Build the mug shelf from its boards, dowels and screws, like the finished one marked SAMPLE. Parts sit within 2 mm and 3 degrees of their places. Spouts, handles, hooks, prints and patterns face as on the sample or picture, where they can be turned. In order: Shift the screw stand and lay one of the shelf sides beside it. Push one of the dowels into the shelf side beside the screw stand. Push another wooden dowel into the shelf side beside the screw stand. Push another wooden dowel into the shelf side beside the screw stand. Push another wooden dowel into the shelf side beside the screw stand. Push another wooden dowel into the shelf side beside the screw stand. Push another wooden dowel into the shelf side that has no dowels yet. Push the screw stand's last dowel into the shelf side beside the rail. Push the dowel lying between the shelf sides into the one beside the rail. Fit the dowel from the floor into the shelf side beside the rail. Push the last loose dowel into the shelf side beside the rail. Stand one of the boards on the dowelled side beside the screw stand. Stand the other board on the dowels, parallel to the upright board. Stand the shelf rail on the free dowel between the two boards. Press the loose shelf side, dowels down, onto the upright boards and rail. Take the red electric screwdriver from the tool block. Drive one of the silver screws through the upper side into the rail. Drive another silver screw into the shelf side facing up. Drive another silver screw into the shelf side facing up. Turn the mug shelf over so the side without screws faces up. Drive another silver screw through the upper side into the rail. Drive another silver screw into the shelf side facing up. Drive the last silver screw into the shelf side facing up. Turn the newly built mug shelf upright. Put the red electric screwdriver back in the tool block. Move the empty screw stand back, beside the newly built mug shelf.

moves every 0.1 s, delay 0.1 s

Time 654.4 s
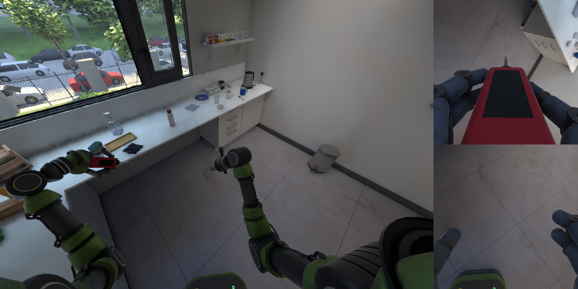C543 R513653375509584553597479516105t500438646i512560647m488561647e549649275 L383619354528575559520435573035t500527644i512474646m488476646e415644263 E494543

B557526529
B554525528
B552523526
B548521524
B543519522
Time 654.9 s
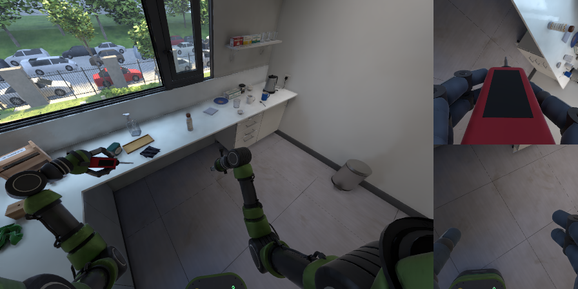C543 R513653374509584553596479516105t500438646i512560647m488561647e549649275 L383619354528575559520435573035t500527644i512474646m488476646e415644263 E494543

B538517520
B533515517
B527512514
B521509511
B515506508
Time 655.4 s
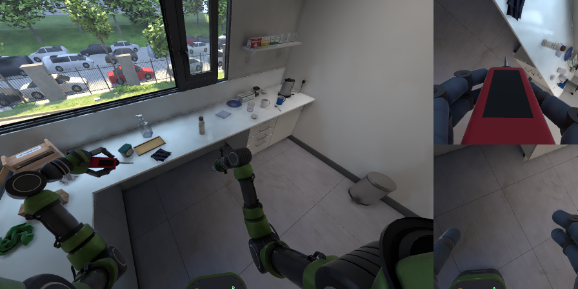C543 R513653374509584553596479516105t500438646i512560647m488561647e548649276 L384619354528575559520435573035t500527644i512474646m488476646e415644263 E494543

B508503504
B504502502
B505502502
B511505506
B518508509
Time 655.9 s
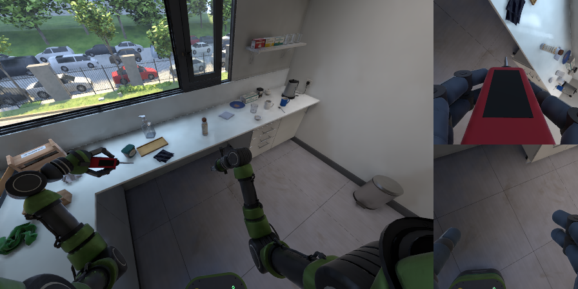C543 R513652375509584554597480516105t500438646i512560647m488561647e546650279 L383618354528575560520435573035t500527644i512474646m488476646e413645266 E494543

B525511513
B531513515
B537516519
B542519521
B546521524
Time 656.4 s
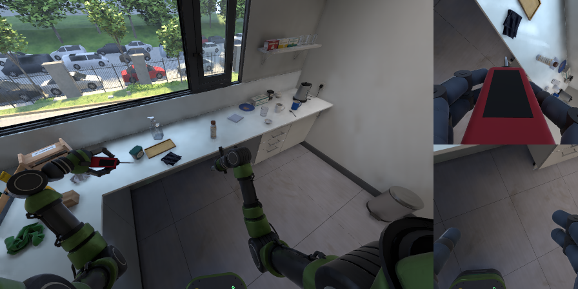C543 R513653375509584553597480516105t500438646i512560647m488561647e548649276 L383619355528576559520435573035t500527644i512474646m488476646e415644264 E494543

B549523526
B553524528
B556526529
B559527530
B560528531
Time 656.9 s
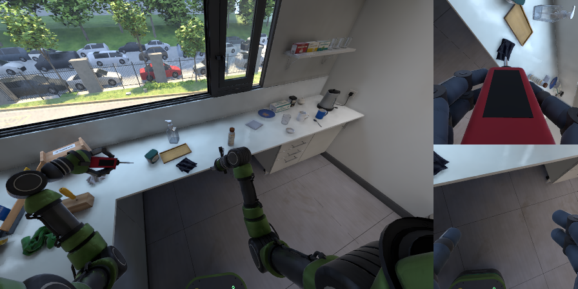C543 R513653375509584553597480516105t500438646i512560647m488561647e548649276 L383619355528575559520435573035t500527644i512474646m488476646e415644264 E494543

B561528532
B561528533
B561528532
B560527531
B558527530
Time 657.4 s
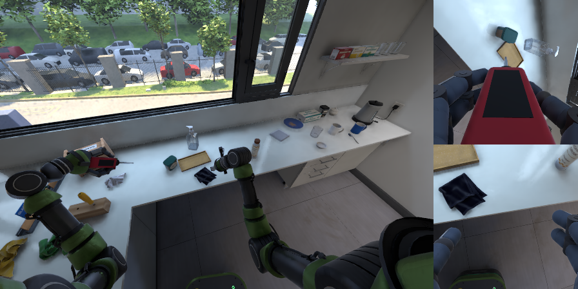C543 R513653375509584553597479516105t500438646i512560647m488561647e549649275 L383619354528575559520435573035t500527644i512474646m488476646e415644263 E494543

B555525529
B552524527
B548522525
B544520523
B539517520
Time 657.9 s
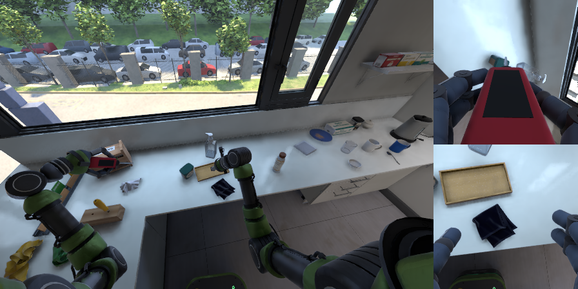C543 R513653374509584553596479516105t500438646i512560647m488561647e549649275 L383619354528575559520435573035t500527644i512474646m488476646e415644263 E494543

B533514517
B527512514
B521510511
B516507508
B509504505
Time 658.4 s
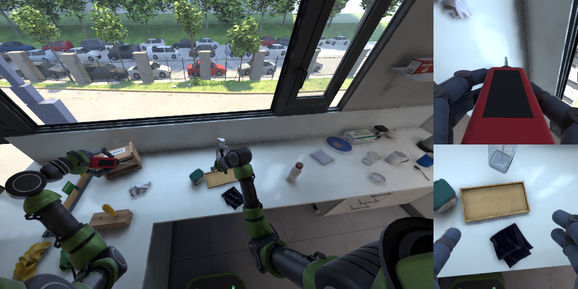C543 R513653374509584553596479516105t500438646i512560647m488561647e548649277 L384619354528575559520435573035t500527644i512474646m488476646e414644264 E494543

hold
hold
hold
hold
hold
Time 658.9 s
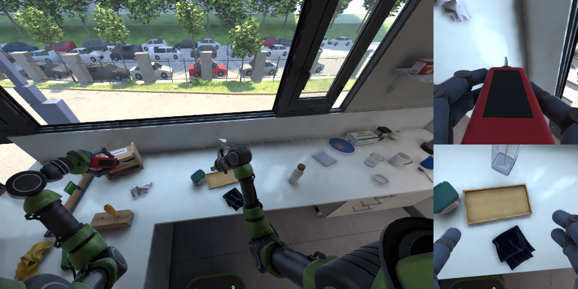C543 R513652375509584554597480516105t500438646i512560647m488561647e546649279 L383618354528575559520435573035t500527644i512474646m488476646e413645265 E494543

hold
E507501
E529503
E562506
E593509
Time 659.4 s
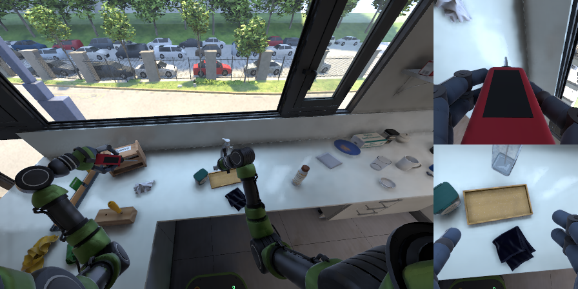C544 R521652374512584553597479511105t500438646i512560647m488561647e549649276 L390619361531575558524435572035t500527644i512474646m488476646e415644270 E497544

E610510
E607510
E583508
hold
hold
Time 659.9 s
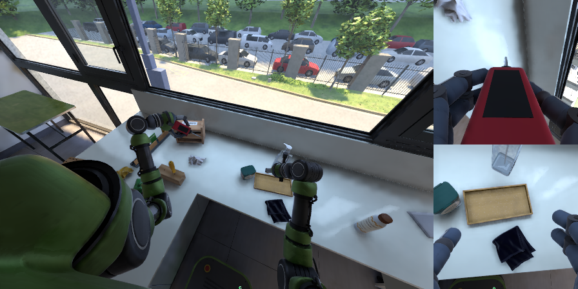C546 R587652349536584541591479463105t500438646i512560647m488561647e565648249 L466618399555575536555435552035t500527644i512474646m488476646e445643307 E526546

hold
hold
hold
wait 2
L495503498498499502500
L488509498496497504500
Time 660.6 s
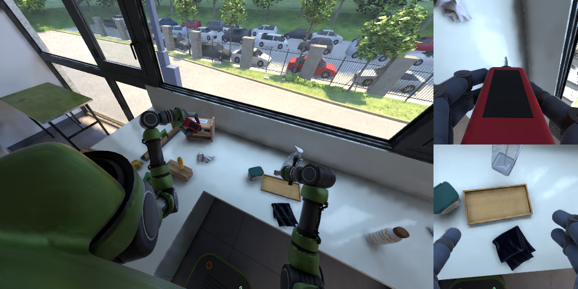C547 R592652344538584539589479459105t500438646i512560647m488561647e566648246 L474618401557575533558435549035t500527644i512474646m488476646e448643310 E528547

L476519498493494508500
L465527499490491511500
L456535500487489515500
L451540500485488517500
L449543500484488518500
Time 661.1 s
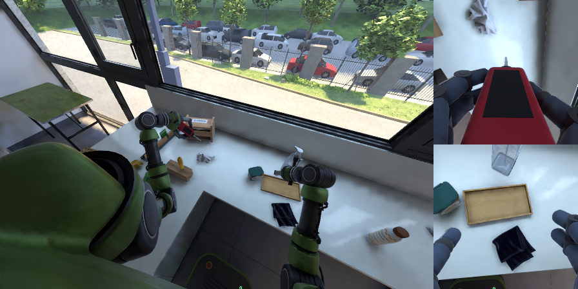C547 R592651344537584539589479459105t500438646i512560647m488561647e566648246 L461628401543586528560450563035t500527644i512474646m488476646e447643310 E528547

L448543500484487518500
L447543500484487518500
L448543500484487518500
L450543500485488517500
L453542500486488516500
